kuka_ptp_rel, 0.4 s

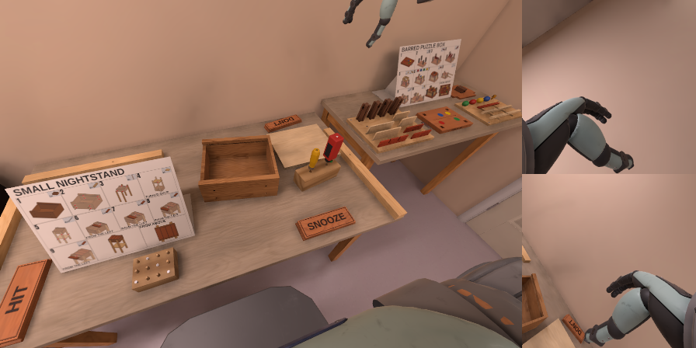R joints -18 127 27 90 143 -40 2, 521 -398 1303, 33 9 -94, 91 25 34, 64, tips 13 1 105, 17 77 106, 4 78 106. L joints 89 73 -31 91 88 -71 47, 572 264 1481, 68 -19 -71, -69 18 -70, 64, tips 13 -1 104, 18 -78 105, 3 -78 106. Torso joints 317. Base. Head -19 47. Camera 96 -26 1442, 60 -22 -77, -32 -95 2

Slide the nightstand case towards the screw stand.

R: PTP_REL {A1 10.13, A2 -4.16, A3 -7.91, A4 9.23, A5 -13.41, A6 4.29, A7 10.12}
R: GRIP(53.3)
R: SET_thumb({thumb_x 0.0, thumb_y 5.3, thumb_z 0.0})
R: SET_index({index_x 0.2, index_y -3.8, index_z 0.1})
R: SET_middle({middle_x 0.0, middle_y -6.1, middle_z 0.0})
L: PTP_REL {A1 0.05, A2 0.09, A3 0.02, A4 0.19, A5 0.03, A6 -0.10, A7 0.17}
L: GRIP(64.6)
